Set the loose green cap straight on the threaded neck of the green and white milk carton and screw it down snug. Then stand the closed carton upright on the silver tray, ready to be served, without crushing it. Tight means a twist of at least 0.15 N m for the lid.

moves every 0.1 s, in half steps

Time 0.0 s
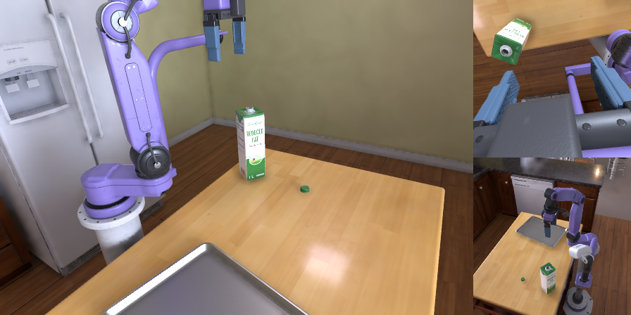C527 R495526439500600500445500417094e445502408

hold
R508510500500492500500
R521526501500482500494
R538546502500468500500
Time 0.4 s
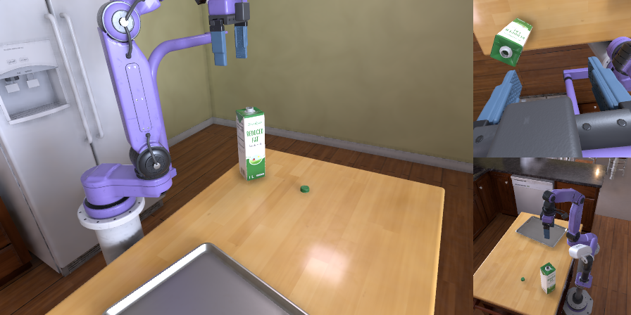C527 R498530439500600500453500412088e446502407

R554564502500452500496
R563576502500444500500
R565580503500442500496
R565582503500440500500
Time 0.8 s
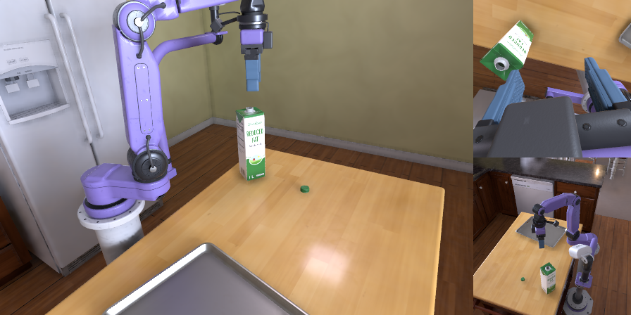C527 R512547440499600500494500400080e453503408

R561582502500440500495
R558584501501440498500
R556588501501440498496
R554588502500440500500
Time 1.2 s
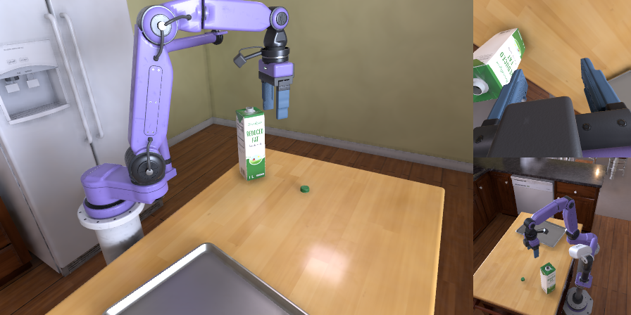C527 R525566440500600500538500408071e463505410

R551590503500440500495
R549592503499440498500
R546592502499440498496
R544594501502440499500
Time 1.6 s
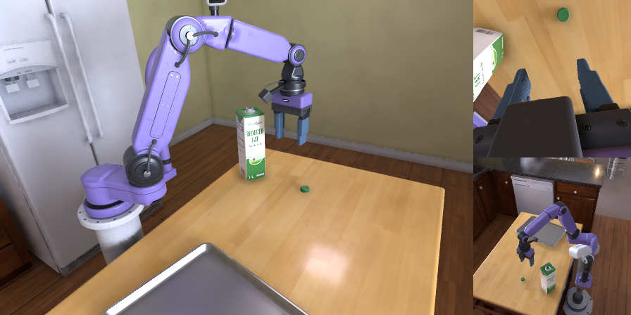C527 R535587440500600500575500434062e475510414

R540594502502440499496
R538594502500442500500
R535592501499444498500
R529576500499452498500
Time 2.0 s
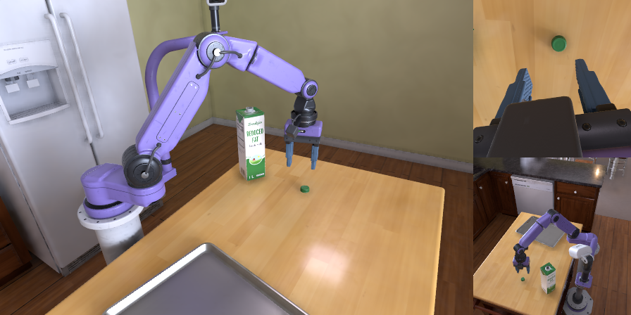C527 R543607441500600500596500471058e487519417

R521556502500464500500
R513532501500480500500
R506512500
hold
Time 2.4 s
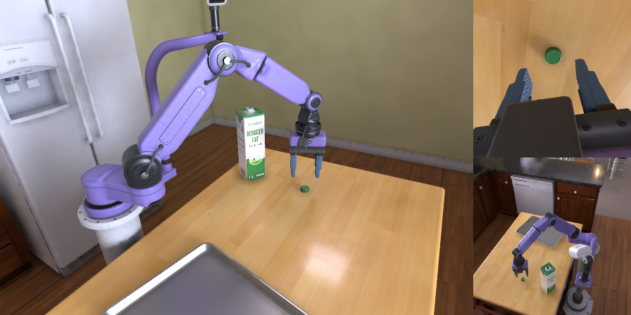C527 R546613441500600500599500484058e492523419

R500500500500500500500
hold
R498500501500500500495
R500510500
R502524499500500500489
R502540499
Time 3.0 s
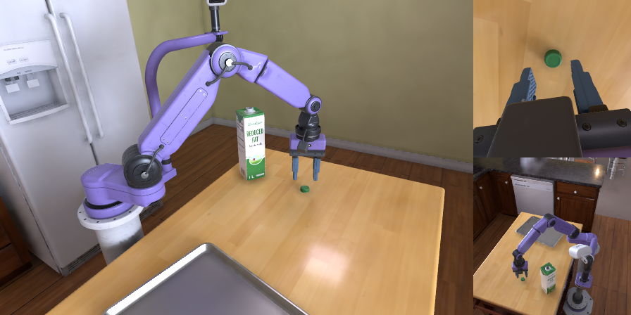C527 R546617441500600500599500484047e492524419

R502550499500500500495
R502546499
R500534500
R500520500
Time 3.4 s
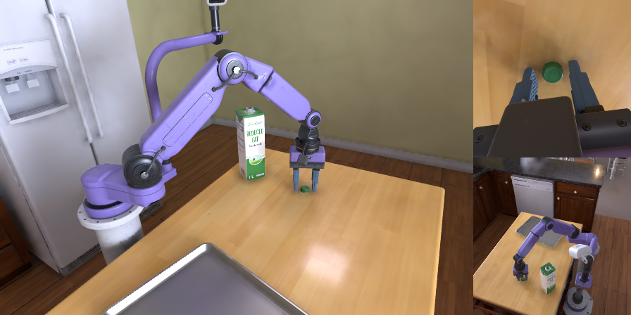C527 R546626441500600500599500484043e496529420

R500508500
hold
R500500500500500500460
R500500500500500500460
R500500500500500500460
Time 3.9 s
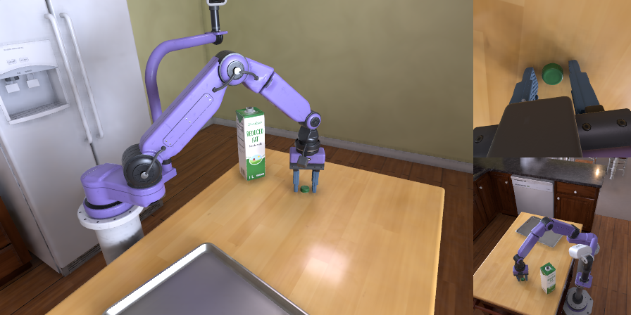C527 R546626441500600500599500484032e496529420

hold
R500500500500500500474
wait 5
R498478501
R499452504500494500500
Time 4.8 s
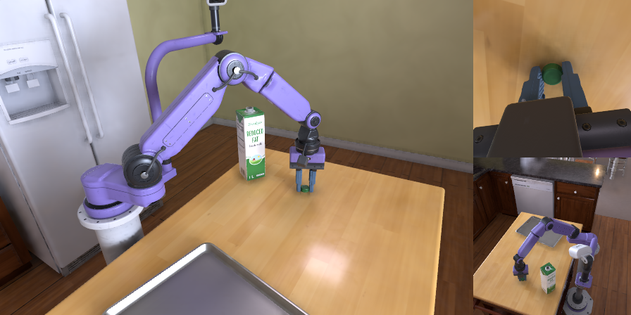C527 R546625441500600500599500484027e496528420

R496428516500476500500
R491414527500456500500
R490406538500442500500
R488406541500438500500
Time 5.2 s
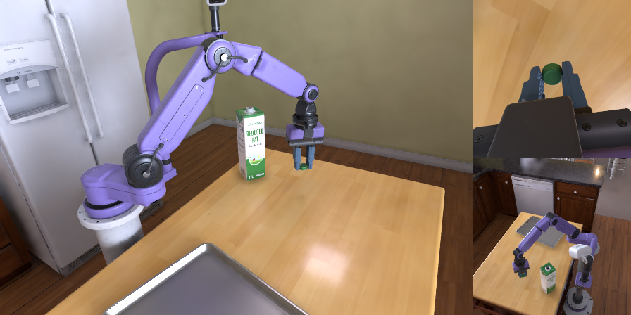C527 R544607446500600500599500514027e489521421

R488406541500436500500
R486408541500434500500
R484410542500434500500
R482414540501434502500
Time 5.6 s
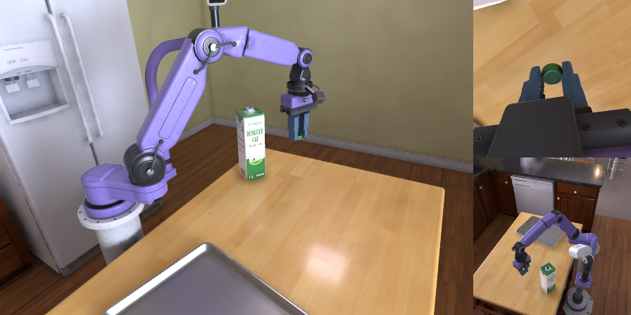C527 R541586455500600500580500559027e483517423

R477420535501434502500
R470426533500434500500
R458434530500434500500
R447444527500434500500
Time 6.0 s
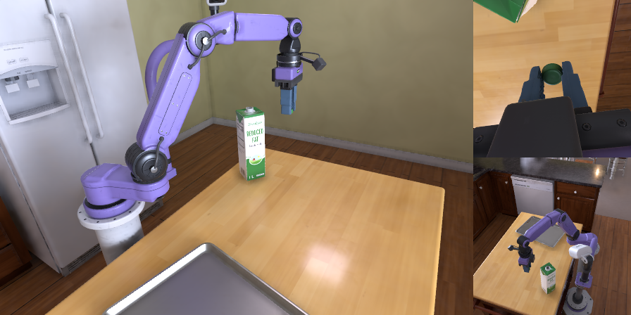C527 R534569463500600500542500591027e478514425

R431460519500436500500
R416476512500436500500
R411490510500440500500
R414500511501450502500
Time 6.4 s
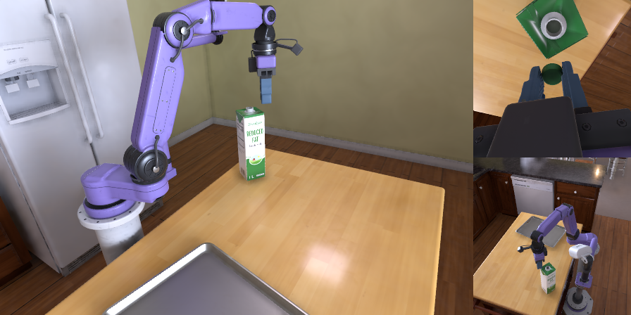C527 R517563466501600500495500600027e466508421

R439510512501470502500
R466516513501488502500
R486514508
R495506504500500500500
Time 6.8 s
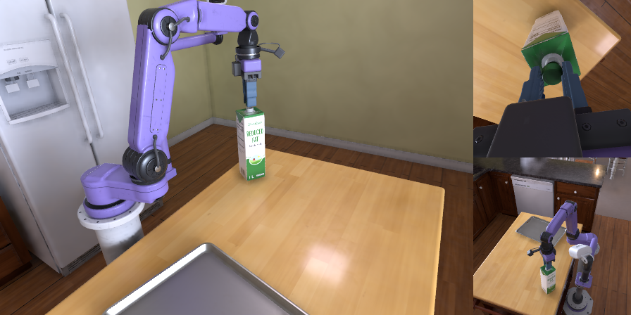C527 R508566468500600500480500598027e462506419

hold
hold
R500502500
R500506500
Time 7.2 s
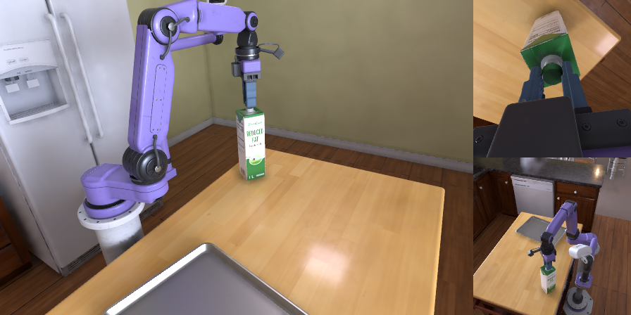C527 R508566469500600500481500598027e461506419

R500510500
R500512500
R500514500
R500514500
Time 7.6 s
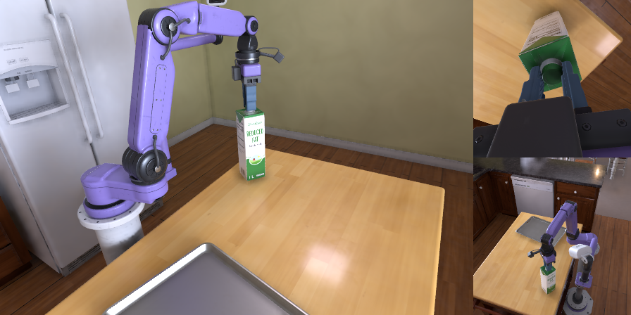C527 R508569469500600500481500598027e462506420

hold
R500504500
hold
hold
R500506500500522500500
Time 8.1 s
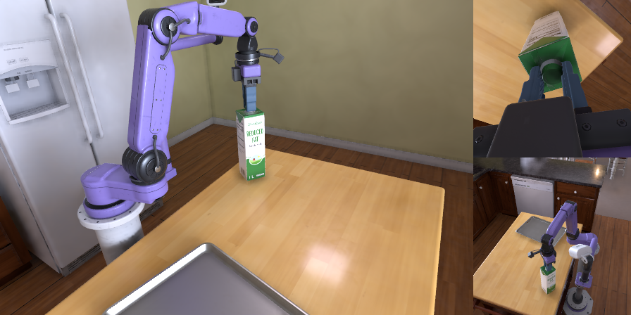C527 R508569469500600500481500598027e462506420

R500506500500548500500
R500506500501570502500
R500506500501586502500
R500506500500596500500
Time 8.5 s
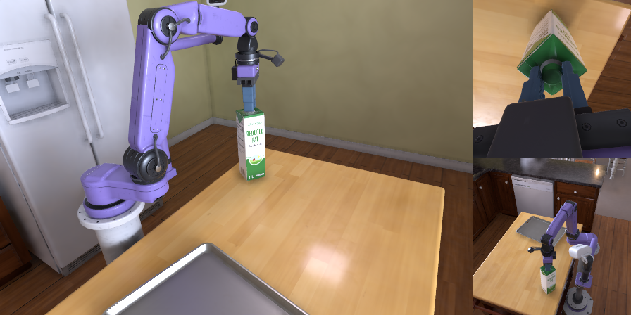C527 R508569469500600500529500596027e461506420

R498506501500604500500
R498506501500606500500e503504497
R498506501500606500500e503504497
R500506500501606502500
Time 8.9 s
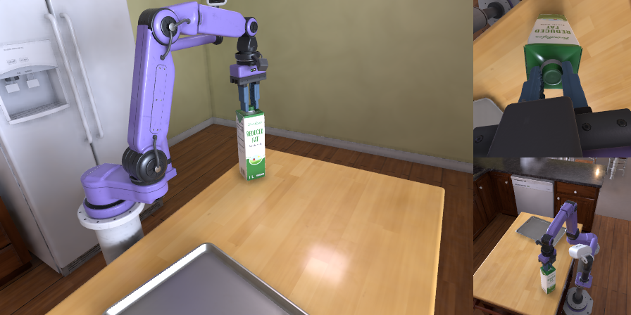C527 R508570469500600500588500548027e462506420

R498506501500608500500
R498506501500608500500
R498506501500606500500
R501506502500606500500
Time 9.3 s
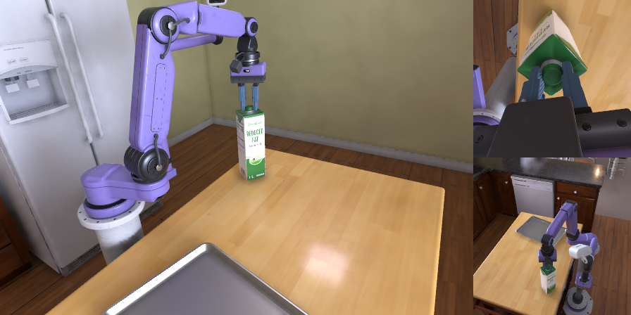C527 R508570469500600500596500470027e461506420

R501508502500608500500
R501508502500608500500
R500510500500606500500
R501512502500606500500
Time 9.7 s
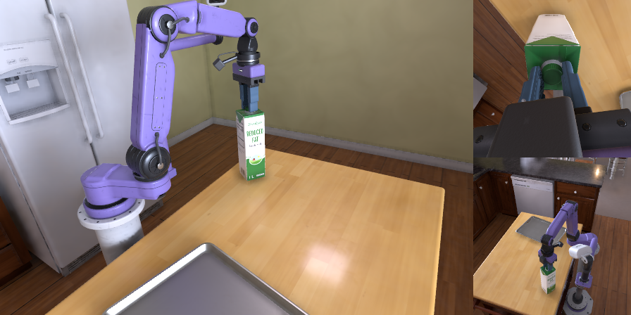C527 R508570469500600500545500411027e461505421

R501514502500606500500
R501516502500606500500
R501518502500602500500
R501520502500594500500
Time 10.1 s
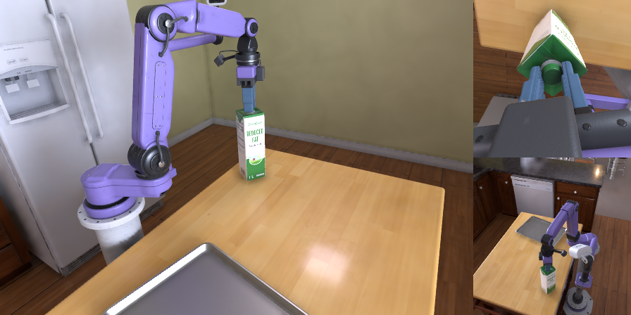C527 R508570469500600500470500405027e460505421

R500520500500584500500
R500520500500574500500
R500520500498566501500
R500520500498560501500
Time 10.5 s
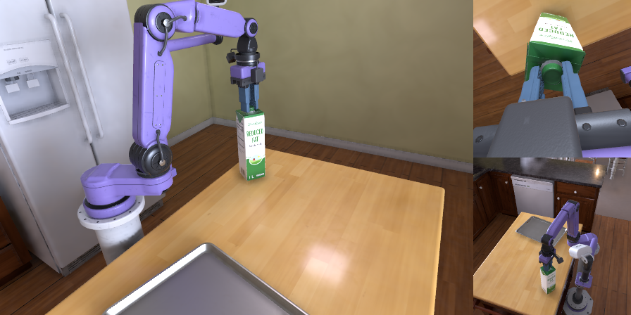C527 R508570469500600500423500436027e459504422

R500520500500556500500
R500520500500554500500
R500520500498552501500
R500520500498552501500
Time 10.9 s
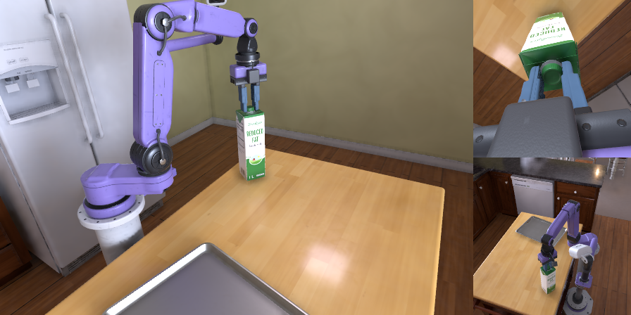C527 R508570469500600500404500470027e459504423

R500520500500554500500
R500520500500550500500
R500520500499544502500
R499520498499528502500
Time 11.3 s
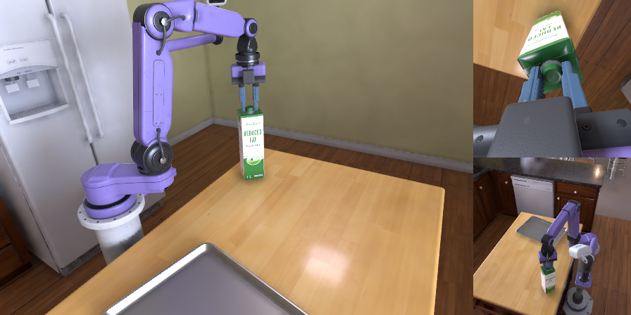C527 R508570469500600501400500505027e458504423

R499520498
hold
hold
R499504498
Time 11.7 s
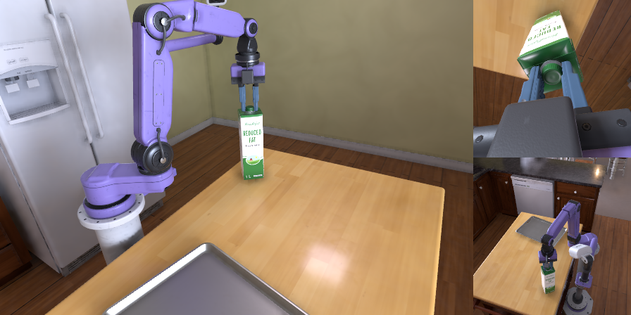C527 R508570469501600501400500509027e458504423

R499488498
R498462492
R497442480
R493452450
